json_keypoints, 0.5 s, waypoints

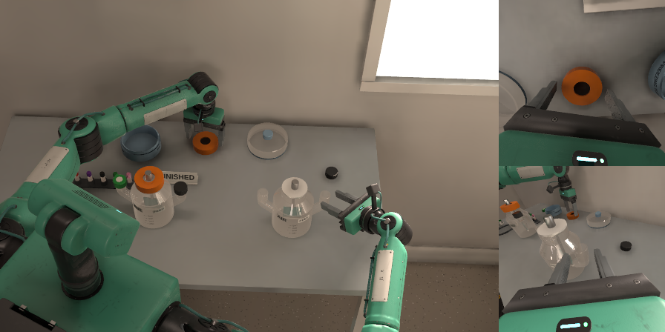R 685 -284 131, 31 88 -35, 94 -33 0, 46. L 790 169 36, 0 0 -100, -19 98 0, 92. Base. Camera -417 -600 1641, 56 29 -77, 47 -88 1
{"right": {"points": [647.7, -389.9, 173.2, 653.8, -272.9, 131.3, 715.9, -294.7, 131.2]}, "left": {"points": [789.6, 169.1, 156.1, 778.8, 223.9, 36.1, 800.4, 114.5, 36.0]}, "base": [0.0, 0.0, 0.000]}

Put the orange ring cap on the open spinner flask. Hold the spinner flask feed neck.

{"right": {"points": [656.0, -364.0, 162.5, 681.0, -253.6, 120.6, 705.3, -262.1, 120.6]}, "left": {"points": [789.9, 168.3, 136.3, 782.7, 203.6, 16.3, 796.6, 133.4, 16.2]}}
